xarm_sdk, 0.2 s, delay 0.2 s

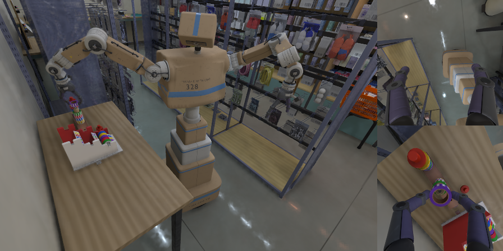R -145 -719 174, -16 7 -98, 41 91 0, 38, tips 0 -27 146, 0 28 146. L 453 279 235, 0 0 -100, 0 -100 0, 126, tips 0 75 146, 0 -74 147. Base. Camera 1016 -545 772, -71 37 -60, 42 90 5
right.set_servo_cartesian([-144.9, -718.6, 174.1, 180.0, -10.4, 155.8])
right.set_gripper_position(255)
right.move_thumb(0.0, -26.5, 145.9)
right.move_index(0.0, 27.9, 146.3)
left.set_servo_cartesian([453.0, 279.4, 234.8, -179.9, 0.1, 0.0])
left.set_gripper_position(850)
left.move_thumb(0.0, 74.5, 146.0)
left.move_index(0.0, -74.0, 146.6)
base.move(0.0, 0.0, 0.0)

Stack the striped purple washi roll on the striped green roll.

right.set_servo_cartesian([-145.1, -719.9, 170.2, 180.3, -10.3, 155.7])
right.set_gripper_position(157)
right.move_thumb(0.0, -15.9, 142.3)
right.move_index(0.0, 11.0, 141.3)
left.set_servo_cartesian([453.1, 279.7, 234.6, -179.9, 0.1, 0.0])
base.move(-0.2, -0.1, 0.0)
